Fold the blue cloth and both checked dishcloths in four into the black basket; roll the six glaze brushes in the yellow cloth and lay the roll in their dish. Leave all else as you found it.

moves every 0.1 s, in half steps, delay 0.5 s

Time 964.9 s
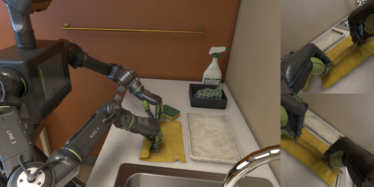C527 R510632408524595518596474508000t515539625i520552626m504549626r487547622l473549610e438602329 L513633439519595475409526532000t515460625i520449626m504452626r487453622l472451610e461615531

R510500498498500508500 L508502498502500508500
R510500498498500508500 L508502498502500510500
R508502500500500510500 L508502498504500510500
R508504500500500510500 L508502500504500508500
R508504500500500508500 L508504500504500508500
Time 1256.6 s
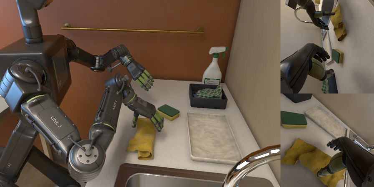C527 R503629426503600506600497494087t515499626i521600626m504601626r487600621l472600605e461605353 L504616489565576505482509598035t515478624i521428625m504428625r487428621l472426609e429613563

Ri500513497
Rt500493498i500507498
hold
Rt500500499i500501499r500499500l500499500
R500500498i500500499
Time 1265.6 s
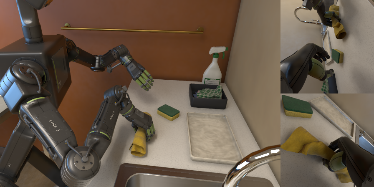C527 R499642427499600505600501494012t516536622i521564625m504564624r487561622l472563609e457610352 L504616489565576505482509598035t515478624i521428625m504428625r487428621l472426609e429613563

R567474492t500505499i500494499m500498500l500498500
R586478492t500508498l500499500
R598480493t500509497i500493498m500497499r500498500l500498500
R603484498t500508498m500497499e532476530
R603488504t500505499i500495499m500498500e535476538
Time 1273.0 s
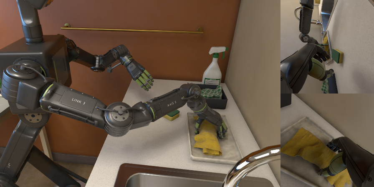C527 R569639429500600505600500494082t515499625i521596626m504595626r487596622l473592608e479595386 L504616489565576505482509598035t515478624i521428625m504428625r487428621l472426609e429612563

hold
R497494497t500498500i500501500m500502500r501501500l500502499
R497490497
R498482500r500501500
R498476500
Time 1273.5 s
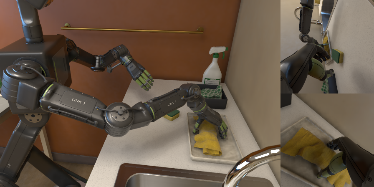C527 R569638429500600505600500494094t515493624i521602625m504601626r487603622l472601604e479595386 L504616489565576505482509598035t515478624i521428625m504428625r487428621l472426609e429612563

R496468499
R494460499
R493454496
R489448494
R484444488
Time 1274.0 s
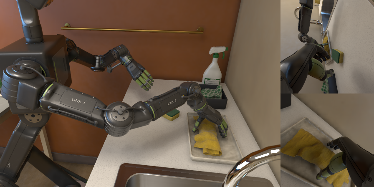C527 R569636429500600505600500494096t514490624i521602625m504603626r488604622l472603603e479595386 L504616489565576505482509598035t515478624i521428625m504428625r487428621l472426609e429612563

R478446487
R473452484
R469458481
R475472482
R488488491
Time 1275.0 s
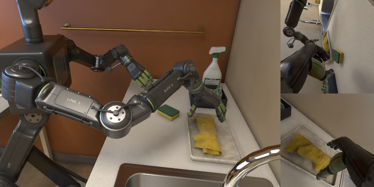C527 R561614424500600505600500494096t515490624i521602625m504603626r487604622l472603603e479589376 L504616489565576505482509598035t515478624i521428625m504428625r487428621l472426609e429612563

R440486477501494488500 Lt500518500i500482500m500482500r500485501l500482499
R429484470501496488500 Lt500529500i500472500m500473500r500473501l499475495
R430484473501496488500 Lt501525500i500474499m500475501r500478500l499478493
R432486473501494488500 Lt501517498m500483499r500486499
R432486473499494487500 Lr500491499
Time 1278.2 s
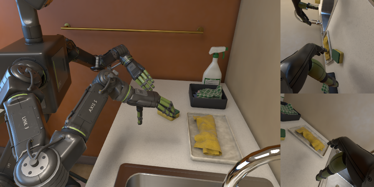C527 R510605406534594508594466508096t516488623i521606624m504606626r487607622l473601604e444592331 L503616489565576505482509598096t515512623i521395625m504394625r487394622l471396602e429613563

hold
hold
hold
hold
hold
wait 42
done
